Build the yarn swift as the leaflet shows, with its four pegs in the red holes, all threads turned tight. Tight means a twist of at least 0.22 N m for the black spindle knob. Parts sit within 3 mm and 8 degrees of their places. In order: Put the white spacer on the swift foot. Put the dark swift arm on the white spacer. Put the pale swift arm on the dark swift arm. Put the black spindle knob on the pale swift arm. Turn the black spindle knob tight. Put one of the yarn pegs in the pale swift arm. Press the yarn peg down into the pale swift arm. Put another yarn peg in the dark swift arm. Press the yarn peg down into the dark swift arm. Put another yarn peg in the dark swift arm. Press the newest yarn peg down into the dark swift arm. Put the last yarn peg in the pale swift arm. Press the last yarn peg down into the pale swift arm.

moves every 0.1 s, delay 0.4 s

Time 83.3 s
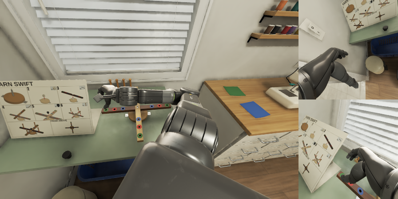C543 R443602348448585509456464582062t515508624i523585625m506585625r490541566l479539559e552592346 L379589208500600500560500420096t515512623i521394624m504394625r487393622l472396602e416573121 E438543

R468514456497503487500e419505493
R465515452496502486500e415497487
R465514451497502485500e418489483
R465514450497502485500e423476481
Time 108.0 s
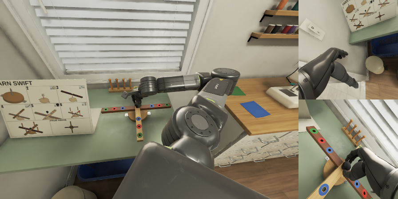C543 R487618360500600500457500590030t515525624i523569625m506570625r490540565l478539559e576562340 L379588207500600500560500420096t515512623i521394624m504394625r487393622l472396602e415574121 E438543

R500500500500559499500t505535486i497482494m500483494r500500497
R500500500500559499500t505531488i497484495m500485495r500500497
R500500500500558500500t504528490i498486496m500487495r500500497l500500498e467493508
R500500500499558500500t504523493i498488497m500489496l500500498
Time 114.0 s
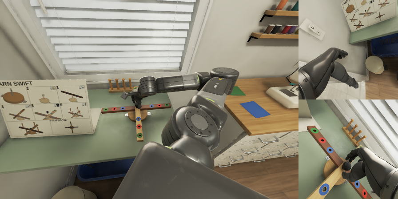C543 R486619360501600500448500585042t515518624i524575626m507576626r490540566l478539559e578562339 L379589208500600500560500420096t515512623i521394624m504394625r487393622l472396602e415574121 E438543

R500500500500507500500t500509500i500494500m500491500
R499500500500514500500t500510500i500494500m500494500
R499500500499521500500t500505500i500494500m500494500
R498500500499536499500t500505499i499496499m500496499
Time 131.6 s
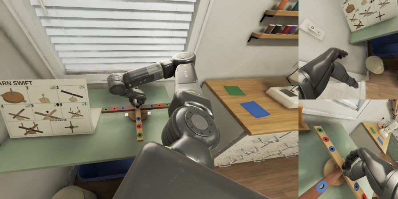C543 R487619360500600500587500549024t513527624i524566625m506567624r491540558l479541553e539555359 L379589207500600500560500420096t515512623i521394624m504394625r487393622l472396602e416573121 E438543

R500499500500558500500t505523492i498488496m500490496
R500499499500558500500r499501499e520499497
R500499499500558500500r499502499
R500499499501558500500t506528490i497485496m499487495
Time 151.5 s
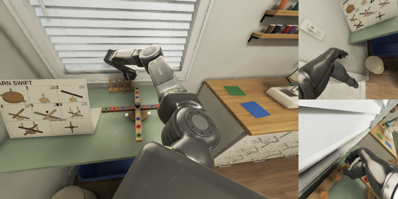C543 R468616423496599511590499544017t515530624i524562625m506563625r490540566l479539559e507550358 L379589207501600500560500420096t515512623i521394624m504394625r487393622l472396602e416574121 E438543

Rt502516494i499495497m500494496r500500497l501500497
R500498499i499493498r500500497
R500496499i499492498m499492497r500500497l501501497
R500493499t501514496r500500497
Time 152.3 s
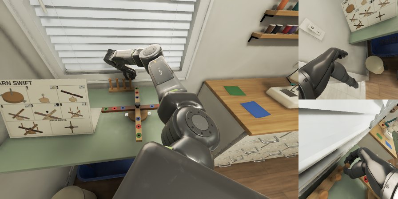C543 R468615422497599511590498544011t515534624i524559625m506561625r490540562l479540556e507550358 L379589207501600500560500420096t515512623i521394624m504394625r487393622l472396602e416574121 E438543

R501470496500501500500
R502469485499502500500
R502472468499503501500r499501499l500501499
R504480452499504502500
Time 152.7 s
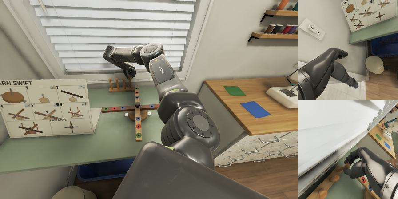C543 R468611423496599511590499544011t515533624i524558625m506561625r490540559l479540553e507548358 L379589207501600500560500420096t515512623i521394624m504394625r487393622l472396602e416574121 E438543

R505487444499505502500
R506494441499506502500r500501499
R505496439499506502500
R505497439499506502500e517499500
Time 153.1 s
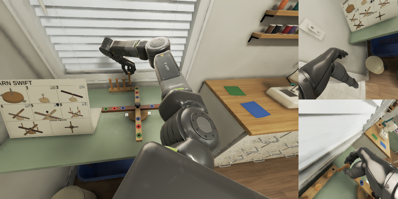C543 R468599414496599510591500541011t515533624i524559625m506561625r490541557l478541552e512543358 L379589207501600500560500420096t515512623i521394624m504394625r487393622l472396602e416574121 E438543

R505497439498506502500e512491498
R505497439498506502500e509487497
R506496440498506502500e506487497
R509496439498506501500e505487497
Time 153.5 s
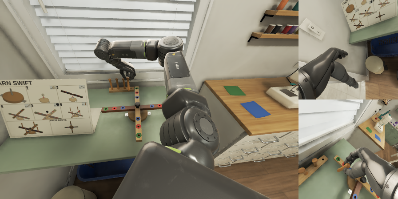C543 R470596392493599510594503534011t515533624i524559625m506561625r490542556l478542551e523542359 L379588207501600500560500420096t515512623i521394624m504394625r487393622l472396602e416574121 E438543

R513495440499506500500e502485496
R517493442499506499500e501484495
R520492444499506498500e500485495
R524490445499507497500t500514495e499487495
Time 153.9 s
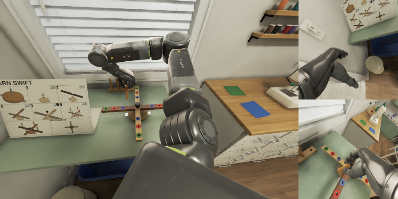C543 R472595369491599510596506527011t515533624i524559625m506561625r490542556l478542551e527538358 L379588207501600500560500420096t515512623i521394624m504394625r487393622l472396602e416574121 E438543

R526490447500507496500e497488496
R526493449500506495500e494490497
R524500454500506496500e492490497
R518508465499505497500
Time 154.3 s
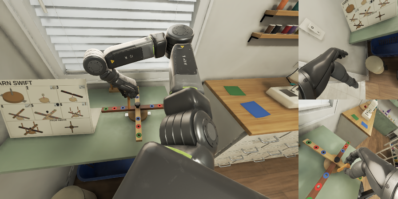C543 R478592346493599511598505520011t515533624i524558625m506561625r490542556l478542551e528532356 L379589207501600500560500420096t515512623i521394624m504394625r487393622l472396602e416574121 E438543

R509514480499503498500
R503514493
R501510499
R500504500
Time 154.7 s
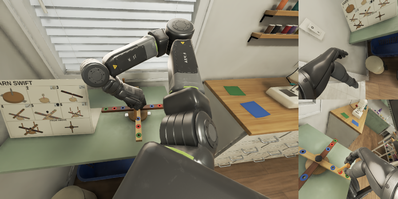C543 R488591328499599513599500512011t514533624i524558625m506561625r490542556l478542551e526528355 L379589207501600500560500420096t515512623i521394624m504394625r487393622l472396602e416574121 E438543

hold
hold
hold
hold
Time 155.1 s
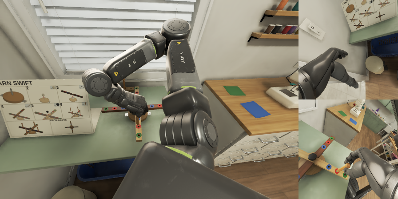C543 R490596324500599512599498510011t514533624i524558625m506561625r490542556l478542551e524528355 L379589207501600500560500420096t515512623i521394624m504394625r487393622l472396602e416574121 E438543

R500500501
hold
R500501501
R500500501
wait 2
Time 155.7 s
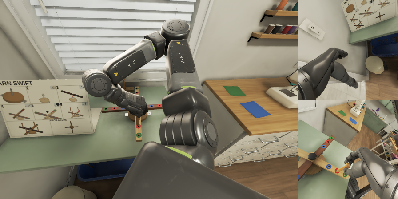C543 R490596324500599512599498510011t514533624i524558625m506561625r490542556l478542551e523528355 L379589207501600500560500420096t515512623i521394624m504394625r487393622l472396602e416574121 E438543

hold
R501501503497500499500
R501502505494500498500i499494498m500491496
R501503505495500498500
R501503503
hold
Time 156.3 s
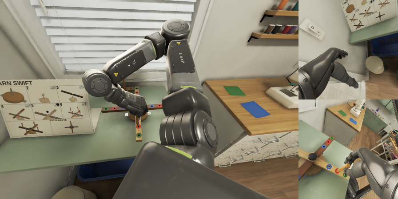C543 R490596324500599511599498510011t514533624i524558625m506561625r490542556l478542551e523529355 L379589207501600500560500420096t515512623i521394624m504394625r487393622l472396602e416574121 E438543

R500501499
hold
hold
hold
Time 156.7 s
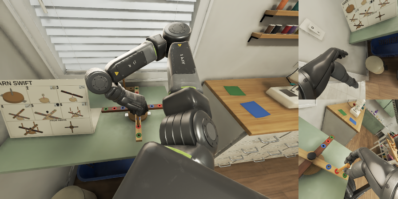C543 R490597326502600506599497510011t514533624i524558625m506561625r490542556l478542551e525531356 L379589207501600500560500420096t515512623i521394624m504394625r487393622l472396602e416574121 E438543

R500500501
hold
R500501501
R500501501
R500502501
R500502500
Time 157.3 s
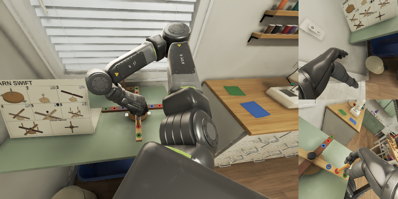C543 R490598326502600506599497510011t514533624i524558625m506561625r490542556l478542551e525531356 L379589207501600500560500420096t515512623i521394624m504394625r487393622l472396602e416574121 E438543

R500503500
R500502500
hold
hold
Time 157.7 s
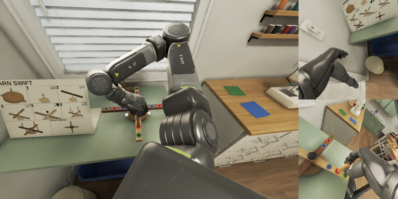C543 R490598326502600506599497510011t514533624i524558625m506561625r490542556l478542551e525531356 L379589207501600500560500420096t515512623i521394624m504394625r487393622l472396602e416574121 E438543

R500502500
R500504500
R501505500
R501505500
R500505500
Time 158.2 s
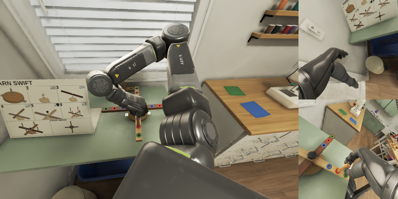C543 R490599326503600506599497510011t514533624i524558625m506561625r490542556l478542551e525532356 L379589207501600500560500420096t515512623i521394624m504394625r487393622l472396602e416574121 E438543

R500505500t502514496
hold
hold
hold
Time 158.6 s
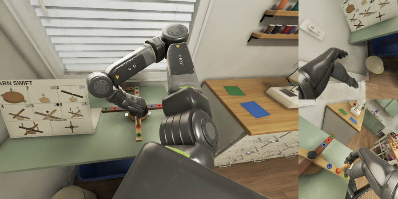C543 R490601326502600506599497510011t514533624i524558625m506561625r490542556l478542551e524532357 L379589208501600500560500420096t515512623i521394624m504394625r487393622l472396602e416574122 E438543

R500501501t501507498i499497499m500496498
R500499501t499500500i500499500m500499500
R500495501t500499500i500501500m500501500
R501489500t500499500i500502500m500502500
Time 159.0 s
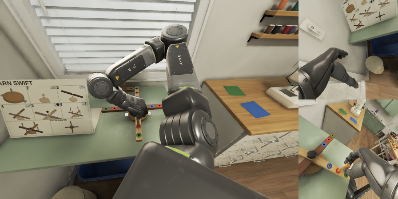C543 R490601326502600506599497510011t515533624i524558625m506560625r490542556l478542551e524532357 L379589208501600500560500420096t515512623i521394624m504394625r487393622l472396602e416574122 E438543

R501485499t500499500i500503500m500502500
R501485499t500498500i500503500m500503500e503492497
R500490499t500496500i500506500m500504500r500500503l500499501
Rr500499504l501498505
Rr500497504l500499504
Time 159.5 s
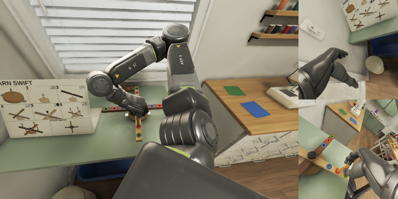C543 R490599325502600506599497510016t515531624i524560625m506562625r490542556l478542551e525532356 L379589207501600500560500420096t515512623i521394624m504394625r487393622l472396602e416574121 E438543

Ri500502500m501501500r500499505l500499503
Rl500500502
Rt500505500i500496500m500496500r500500505l501499504
Ri500496500
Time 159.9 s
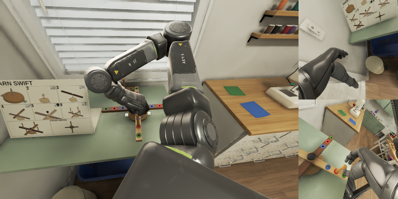C543 R490596325502600506599497510024t514527624i524566625m506566625r490542559l478540554e525530356 L379589208501600500560500420096t515512623i521394624m504394625r487393622l472396602e416574121 E438543

Ri500496500m500496500
Rt500504500i500496500m500496500
Rt500504500i500496500m500496500
Ri500496500m500496500
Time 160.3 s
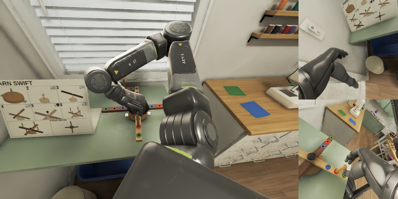C543 R490596325502600506599497510021t515529624i524565625m506565625r490540565l478539558e525530356 L379589207501600500560500420096t515512623i521394624m504394625r487393622l472396602e416574121 E438543

Rt500504500i500496500m500496500
Rt500504500i500496500m500496500
Rt500504500i500495500m500496500
Rt500504500i500495500m500495500
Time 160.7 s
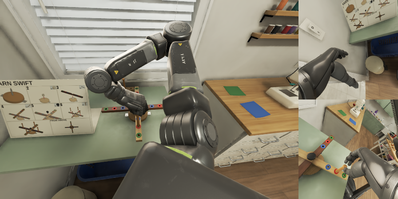C543 R490596325502600506599497510011t515534624i524560625m506560625r490540566l479539559e525530356 L379589207501600500560500420096t515512623i521394624m504394625r487393622l472396602e416574121 E438543

Rt500504500i500495500m500495500
Rt500504500i500496500
R500501500t501509497i499495498m500496498r500500499
R500503500t503522490i497489495m499490494r500500497l500501498
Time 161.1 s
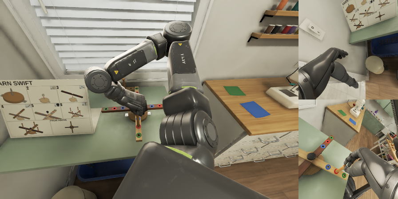C543 R490596325502600506599497510001t515539624i524555625m506555625r490540566l479539559e525530356 L379589207501600500560500420096t515512623i521394624m504394625r487393622l472396602e416574121 E438543

R500506500t503526487i496487494m499488493l501500497
R500508501t502516493i497492497m499492496r500500497l501501497
R500510501r500500497l501501497
R500512501t503528485i495485493m498487493r500500497
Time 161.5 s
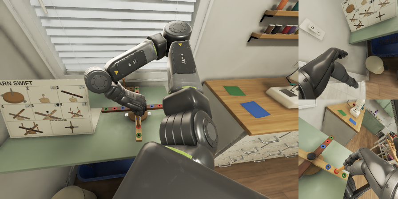C543 R490596325502600506599497510000t515543624i524550625m506551625r490540566l479539559e525530356 L379589207501600500560500420096t515512623i521394624m504394625r487393622l472396602e416574121 E438543

R500511500t505533480i495482491m499484490r500500497l500500498
Rr500500497l500500498
R499505501t505530482i494486493l500500498
R499501501i495486492m499486491r500501498l500501498
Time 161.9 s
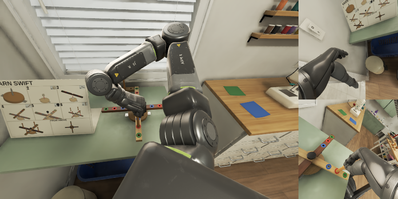C543 R490599326503600506599497510000t515545623i523550625m505549624r490540561l479540555e524531356 L379589208501600500560500420096t515512623i521394624m504394625r487393622l472396602e416574122 E438543

R499497501r500501498l500501498
R500493501i495485492
R500488501r499501499l500501499
R500485500
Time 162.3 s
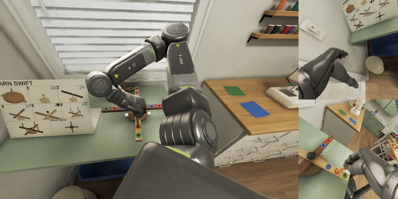C543 R490599326503600507599497510000t515549622i524547624m505548623r490540559l479540553e524531357 L379589208500600500560500420096t515512623i521394624m504394625r487393622l472396602e416574122 E438543

R500487500t504527484i495484492m499487492r500501499l500501499
Rt502519489i497489495m499491495r500501498l500501498
Rt500510494i499493498m499495498r500501498
Rt499502498i500498500m499499500r500501498l500501498
